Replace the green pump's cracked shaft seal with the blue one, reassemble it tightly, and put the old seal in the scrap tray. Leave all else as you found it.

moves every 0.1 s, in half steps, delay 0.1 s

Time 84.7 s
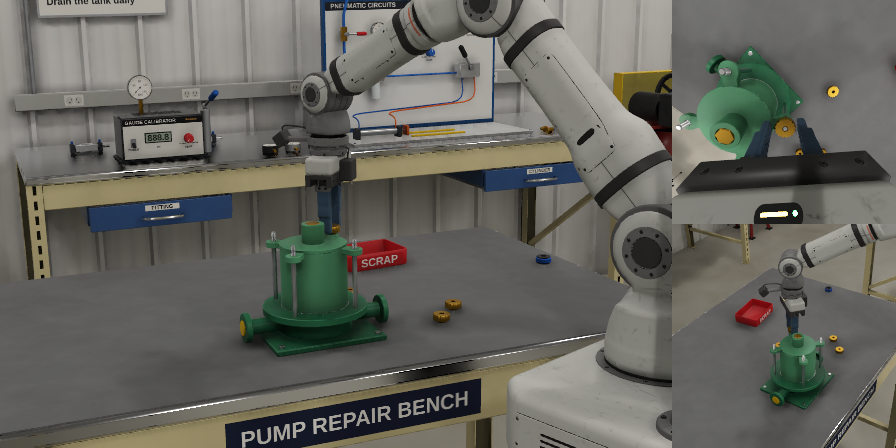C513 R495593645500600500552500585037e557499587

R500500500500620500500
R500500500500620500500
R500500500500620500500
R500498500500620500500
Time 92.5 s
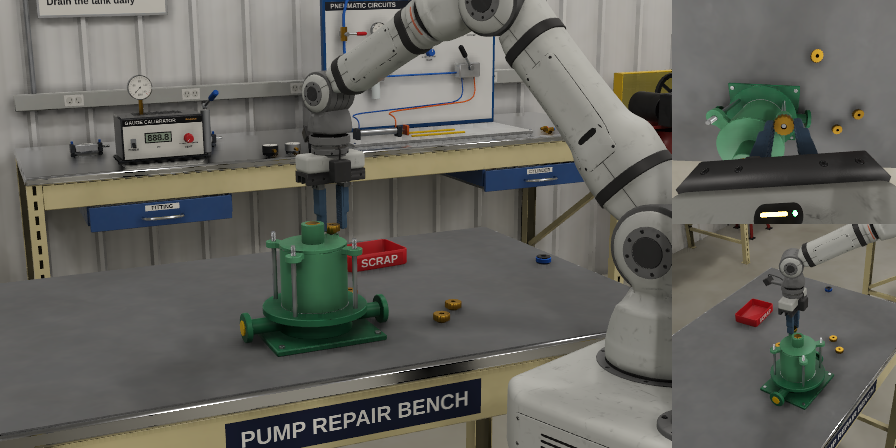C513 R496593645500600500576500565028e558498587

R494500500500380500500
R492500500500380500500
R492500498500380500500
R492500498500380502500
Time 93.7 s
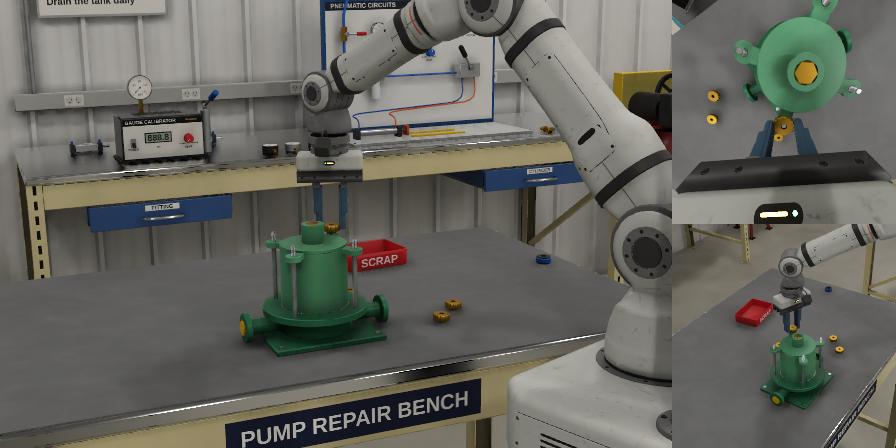C513 R496593646500600501400500493028e558498587

R498500492498428500509
hold
hold
R500498502500508500500
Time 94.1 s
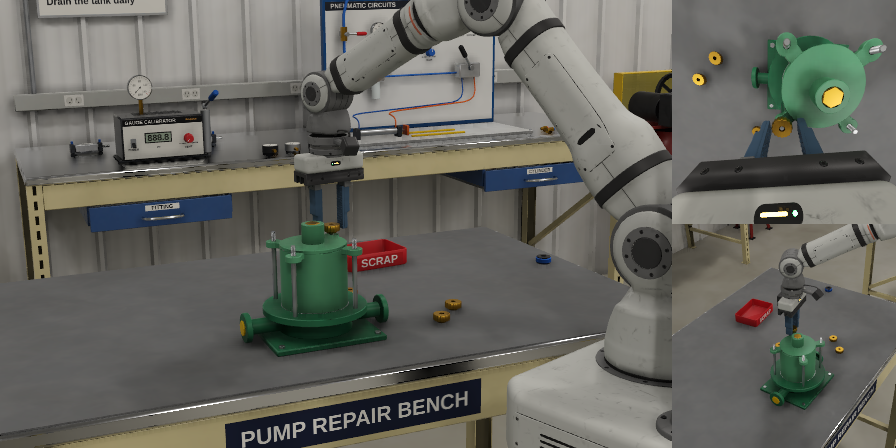C513 R496593645500600500412500452037e558498586

R500498500500548500500
R500500500500592500500
R500500500500614500500
R500500500500620500500
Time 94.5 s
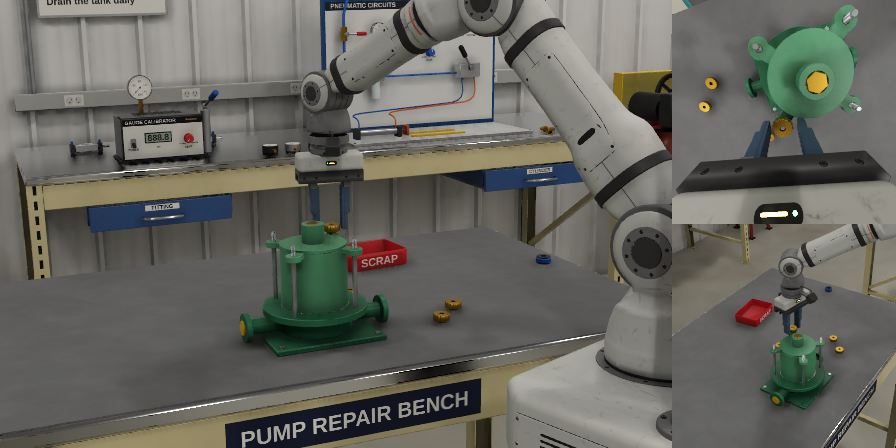C513 R495593646500600500400500505037e558498586

R500500500500620500500
R502500500500620500500
R500500500500620500500
R500498500500620500500
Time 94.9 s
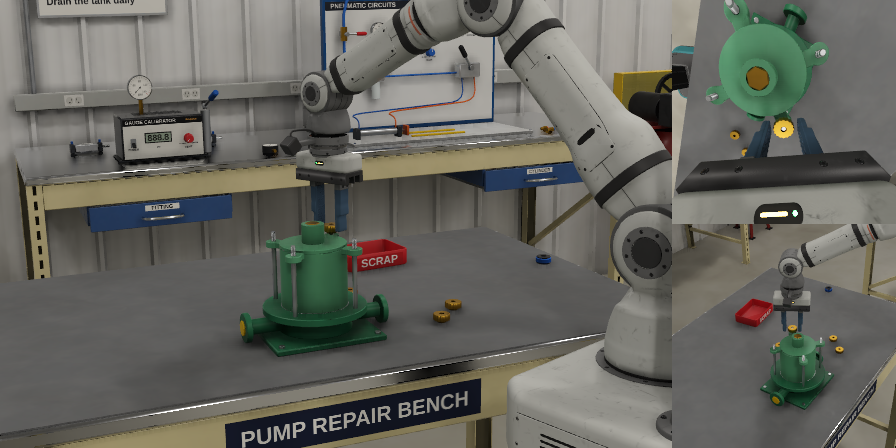C513 R496593646500600500439500580037e558498586

R500498500500620500500
R500500500500620500500
R500500500500620500500
R500500498500620500500
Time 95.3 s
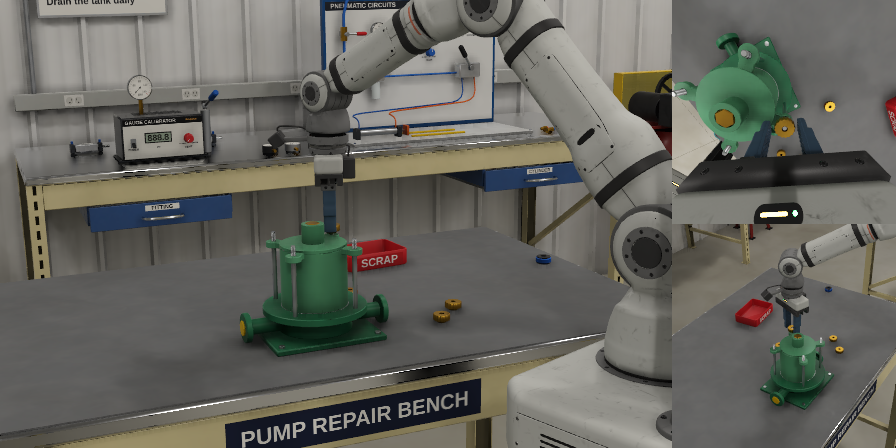C513 R495593646500600500522500598037e557499587

R500500498500620500500
R502500500500620500500
R500500500500620500500
R500500500500620500500
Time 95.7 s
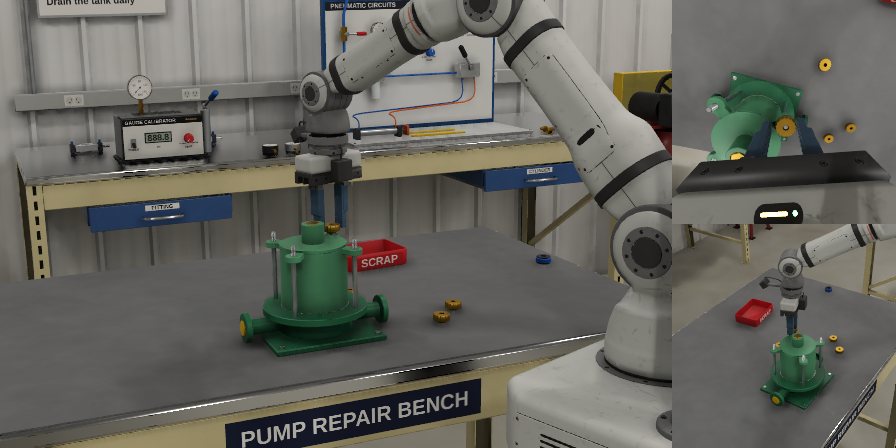C513 R496593645500600500583500555037e557499587

R500498500500620500500
R500498500502620500500
R500500500502620500500
R500500498500618502500
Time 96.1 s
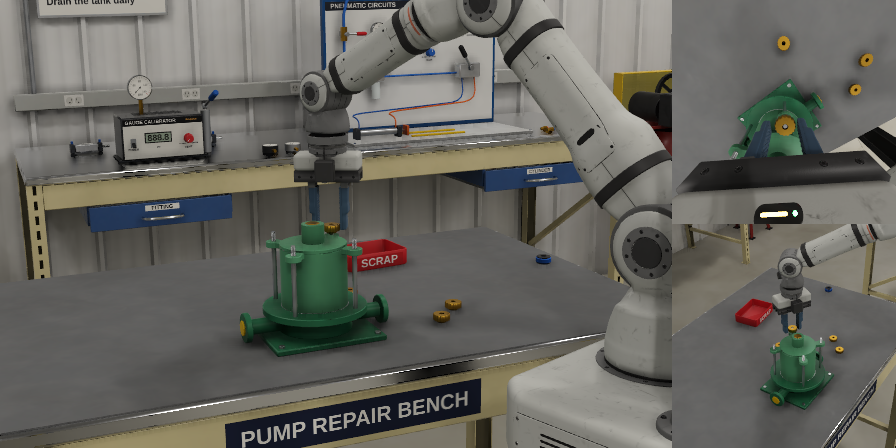C513 R495593646500600500596500472037e557499587

R502500500500620502500
R502498500500612500481
R500500500500572500500
hold
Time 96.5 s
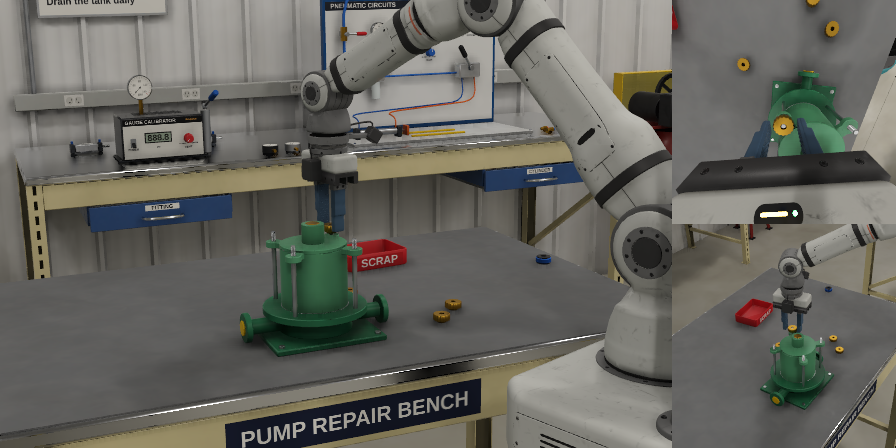C513 R495593645500600500543500410030e558499587

R500500500500504500500
hold
hold
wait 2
R502500500500452500500
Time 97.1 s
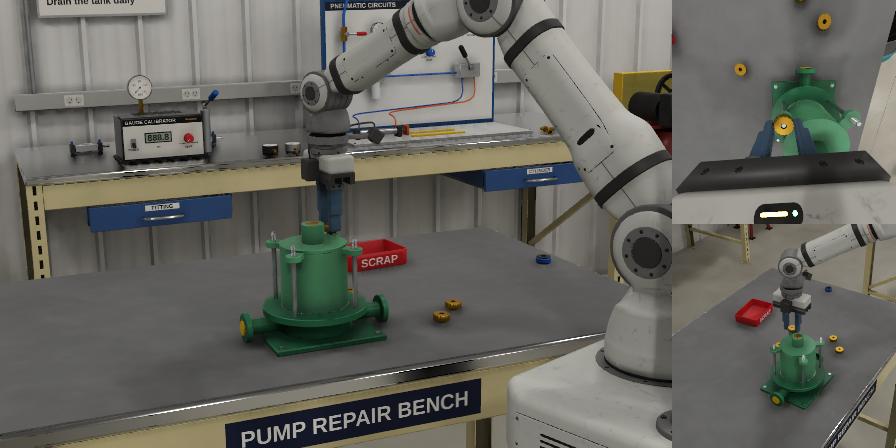C513 R495593646500600500541500409029e558499587

R502500500500404500500
R500500500500382500500
R500500500500380500500
R500500502500380500500
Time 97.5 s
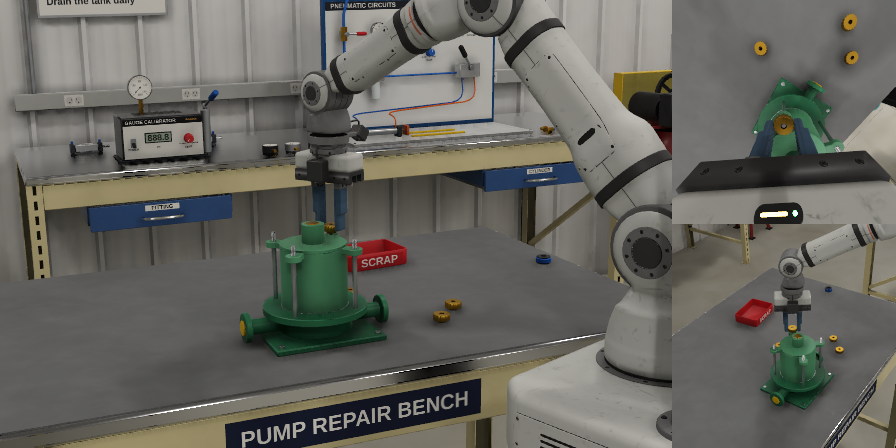C513 R496593645500600500593500463029e558498586

R498500502500380500500
R498500502500380500500
R496500502500380500500
R496500502500380500500
